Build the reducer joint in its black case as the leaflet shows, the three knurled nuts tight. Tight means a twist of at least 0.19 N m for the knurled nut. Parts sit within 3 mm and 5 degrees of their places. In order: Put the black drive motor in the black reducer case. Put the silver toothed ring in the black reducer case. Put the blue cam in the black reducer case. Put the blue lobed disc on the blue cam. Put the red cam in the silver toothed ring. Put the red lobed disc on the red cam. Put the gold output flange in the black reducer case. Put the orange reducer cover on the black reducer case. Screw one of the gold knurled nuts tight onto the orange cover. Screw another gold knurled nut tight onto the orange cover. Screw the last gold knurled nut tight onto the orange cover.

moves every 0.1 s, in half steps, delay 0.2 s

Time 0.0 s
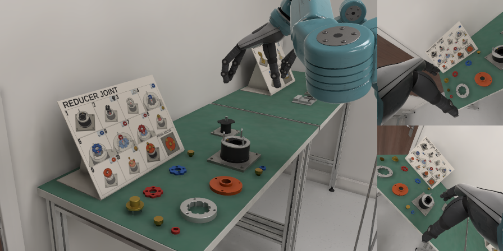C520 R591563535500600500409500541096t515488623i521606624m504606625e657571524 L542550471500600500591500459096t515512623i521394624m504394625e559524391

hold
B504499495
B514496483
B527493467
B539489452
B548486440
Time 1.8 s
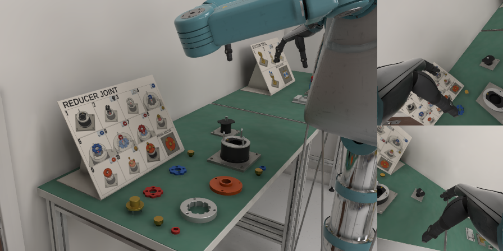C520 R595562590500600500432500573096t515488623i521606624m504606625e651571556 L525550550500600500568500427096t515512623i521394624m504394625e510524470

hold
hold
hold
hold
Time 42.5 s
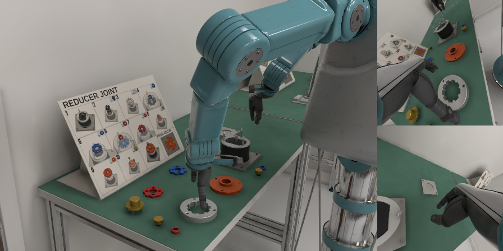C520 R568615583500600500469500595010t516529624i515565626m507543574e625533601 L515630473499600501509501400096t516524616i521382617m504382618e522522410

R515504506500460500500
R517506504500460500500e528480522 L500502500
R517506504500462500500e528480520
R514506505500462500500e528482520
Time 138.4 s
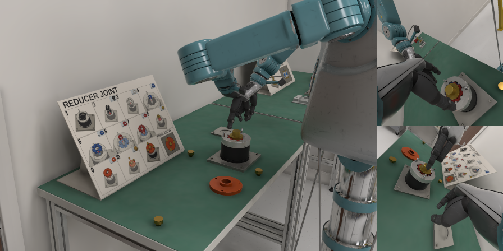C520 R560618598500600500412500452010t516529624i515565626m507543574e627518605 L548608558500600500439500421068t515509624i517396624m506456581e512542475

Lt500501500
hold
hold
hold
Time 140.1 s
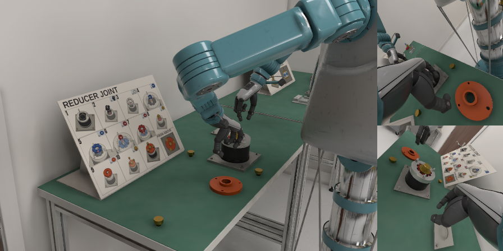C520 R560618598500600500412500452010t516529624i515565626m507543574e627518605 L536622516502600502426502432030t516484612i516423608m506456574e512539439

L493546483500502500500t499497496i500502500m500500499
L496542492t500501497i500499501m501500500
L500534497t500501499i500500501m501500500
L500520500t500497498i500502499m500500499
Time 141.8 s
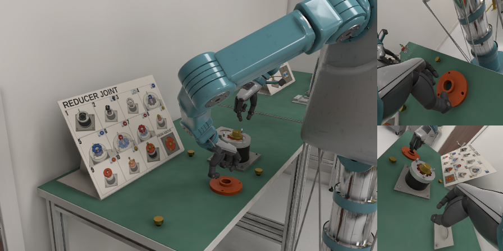C520 R560618598500600500412500452010t516529624i515565626m507543574e627518605 L534635510502600502425503434029t516483607i516422608m506456574e514544440

L504532498500502500500
L501526498
L500518500
L500510500
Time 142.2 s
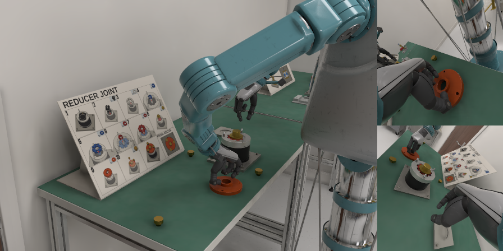C520 R560618598500600500412500452010t516529624i515565626m507543574e627518605 L535641510502600502424503435029t516483607i516422608m506456574e515548442

L500504500
hold
Lt500501500
Lt501495500i500505500
hold
Li501505500
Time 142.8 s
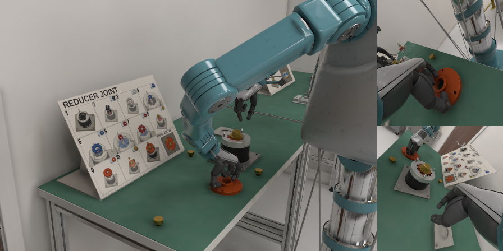C520 R560618598500600500412500452010t516529624i515565626m507543574e627518605 L535642510502600502424502435029t516483607i516423608m506456574e515548442

L500502500t501497500i501505500
Li500500499
Lt500501500i500502499
Lt500498499i501505498m500500497
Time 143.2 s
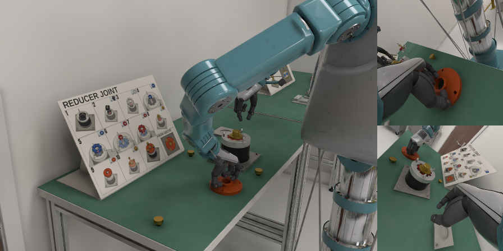C520 R560618598500600500412500452010t516529624i515565626m507543574e627518605 L535643510502600502424503435022t517478606i517427607m506456574e515548442

Lt500495498i501509497
Lt500494499m500500497
Lt500492499i501509498m500500497
L500496500m500500497
L500488500t501492498m500500497
L500478500m500500497
L499468502
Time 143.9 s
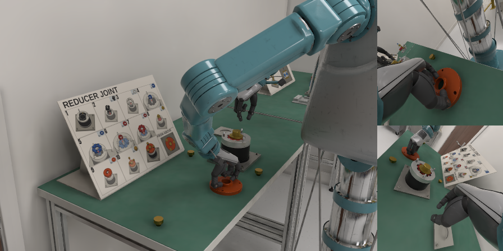C520 R560618598500600500412500452010t516529624i515565626m507543574e627518605 L535642509502600502424502435021t516478607i517429608m506456569e515548442

L500464500m500500497
L500470500
L500480500m500500497
L502490501
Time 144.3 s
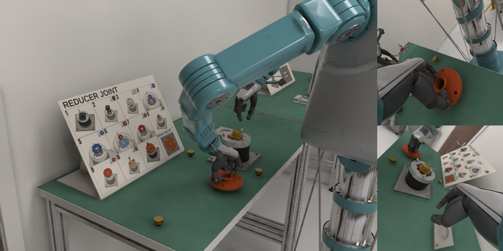C520 R560618598500600500412500452010t516529624i515565626m507543574e627518605 L535635509502600502424502435021t517478607i517429608m506456565e514544439

hold
Lm500499499
hold
hold
L500482500
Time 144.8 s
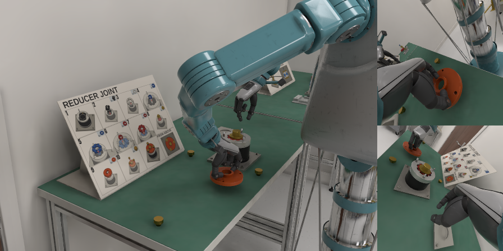C520 R560618598500600500412500452010t516529624i515565626m507543574e627518605 L535634510502600502424503435021t517478607i517429608m506455562e514544439

L502464504500498500500
L503448520500490500500
L508440537500482500500
L511442557500474500500e486478517
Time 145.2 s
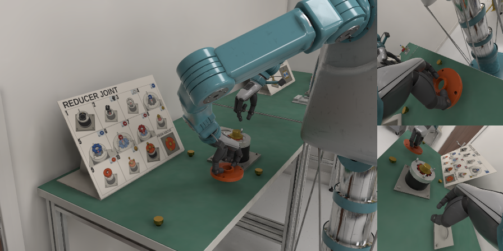C520 R560618598500600500412500452010t516529624i515565626m507543574e627518605 L536628511502600502426503433021t517478607i517429608m506455562e513541438

L516452570498468499500
L519460577500464497500
L519464577501464498500
L519464577500464500500
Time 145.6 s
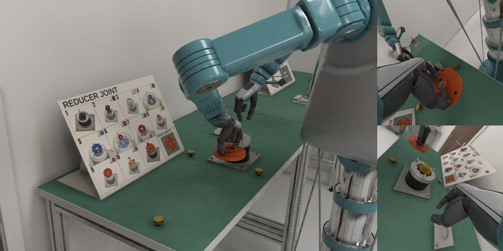C520 R560618598500600500412500452010t516529624i515565626m507543574e627518605 L539618525502600502442502418021t517478607i517429608m506455562e510538443

L517464576500464500500
L517464576500462500500
L517466576500462500500
L517470573501466498500
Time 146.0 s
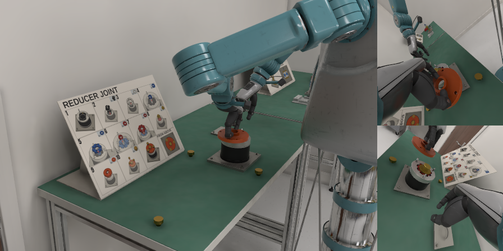C520 R560618598500600500412500452010t516529624i515565626m507543574e627518605 L543609543501600502469502405021t517478607i517429608m506455562e510542453

L517478566501468498500
L514492554500474500500
L510506539500482500500
L505518523500488500500
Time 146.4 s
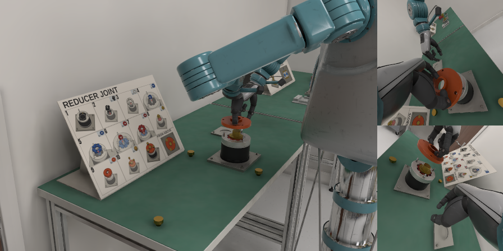C520 R560618598500600500412500452010t516529624i515565626m507543574e627518605 L546606555501600502488502401021t517478607i517429608m506455562e513548464

L504526515502492501500
L501530508
L500528503
L500516500500500500500
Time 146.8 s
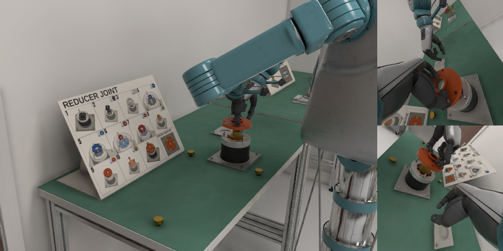C520 R560618598500600500412500452010t516529624i515565626m507543574e627518605 L547611559501600502494502400021t517478607i517429608m506455562e516553467

hold
hold
hold
hold
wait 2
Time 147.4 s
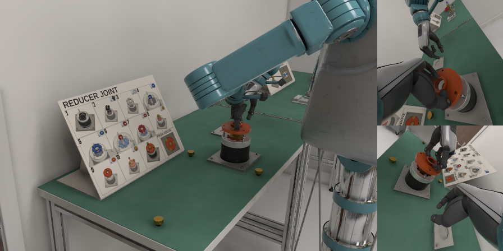C520 R560618598500600500412500452010t516529624i515565626m507543574e627518605 L547614559501600502494502400021t517478607i517429608m506455562e517554467

L503502500498500499500
L503508500
L503512500498500499500
L501516498
L500520500
L500524500
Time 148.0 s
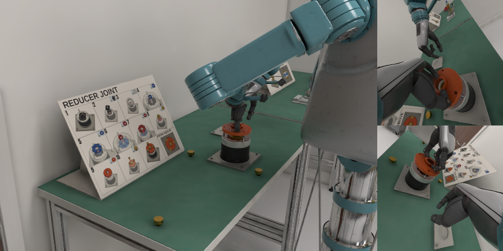C520 R560618598500600500412500452010t516529624i515565626m507543574e627518605 L547616559502600501494501400021t517478607i517429608m506455562e518555468

L501522498
L500514500
L500506500
L500502500
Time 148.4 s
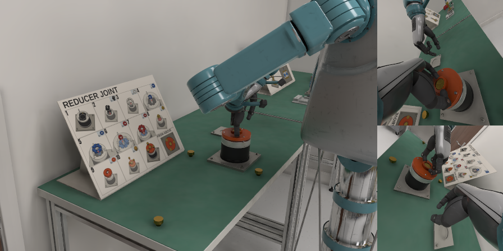C520 R560618598500600500412500452010t516529624i515565626m507543574e627518605 L547620559502600501494501400021t517478607i517429608m506455562e519557468

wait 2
L500502500t500496499i501505499
Lt500500501i500501500
Lt500501500i500499500
Lt500502500i500498500
Lt500503500i500498500
Lt499503500i499497500
Lt497504500i499494500m500501504
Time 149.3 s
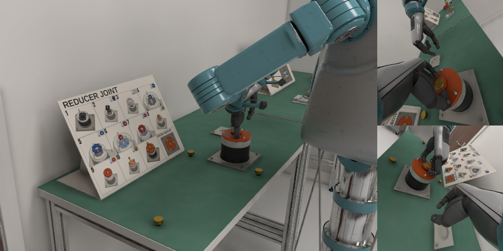C520 R560618598500600500412500452010t516529624i515565626m507543574e627518605 L547621559502600501494501400024t517480607i517427608m506455562e519557468

Lt497504500m500501506
L500502500t499503500i500496500m500500507
Lt501503500i500499500m500500506
L498498499i500501500m500500505e494492501
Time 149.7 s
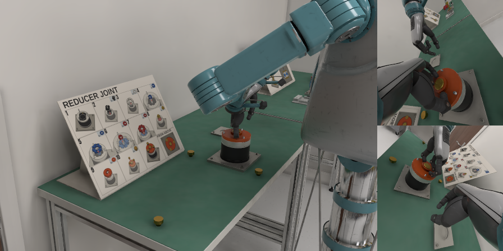C520 R560618598500600500412500452010t516529624i515565626m507543574e627518605 L548621559502600501494501400030t514484607i516422608m506456568e519557468

L500488497t502502500m500500504
L500474500
L502458501t501498500i500501500m500500501
L500450503499500502500t500498499
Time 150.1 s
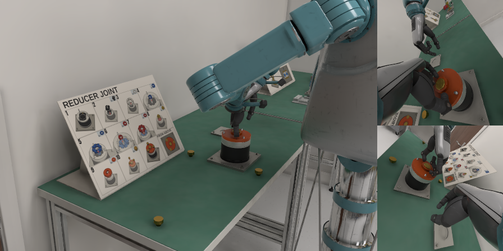C520 R560618598500600500412500452010t516529624i515565626m507543574e627518605 L547618558502600501494501400031t516485607i516423608m506456574e518555468

L500452500498500503500
L500464500
L500482500
L500494500
